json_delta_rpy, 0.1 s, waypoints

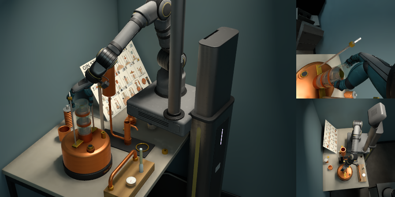R 182 441 1045, 4 -4 -100, 74 67 0, 53, tips 13 7 104, 18 72 105, 4 73 105. Base. Camera -757 1298 1841, 50 -69 -53, -81 -59 0

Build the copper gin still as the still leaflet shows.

{"arm": {"position": {"x": 3.5, "y": 1.0, "z": 27.2}, "rotation": {"roll": 0.4, "pitch": -0.4, "yaw": 0.0}, "grip": 0.72, "thumb": {"thumb_x": 0.0, "thumb_y": -4.0, "thumb_z": 0.0}, "index": {"index_x": 0.0, "index_y": 4.5, "index_z": 0.0}, "middle": {"middle_x": 0.0, "middle_y": 4.5, "middle_z": 0.0}}, "base": {"forward": 0.0, "left": -0.1, "turn_left": 0.0}}
